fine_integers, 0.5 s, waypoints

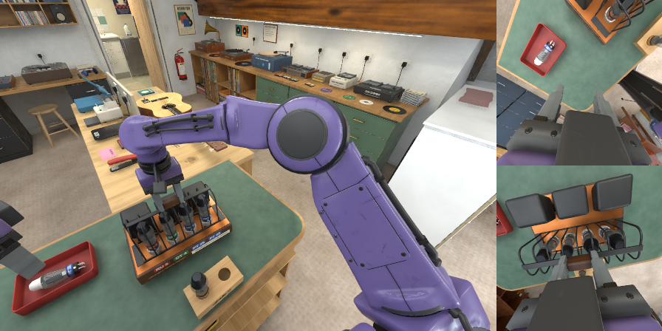R 551 -2 221, 0 0 -100, 16 -99 0, 44. L 466 263 277, 0 0 -100, -75 -66 0, 58. Base. Camera 128 -37 646, 70 -34 -63, -43 -90 0
55069,-245,22066,31290,2550,-43,4351,46629,26324,27729,-28597,12939,24,5817,0,0,0

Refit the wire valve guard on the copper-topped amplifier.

55036,-255,22134,31307,2675,-21,6351,46602,26291,27769,-28563,12996,-41,5817,7,-1,4
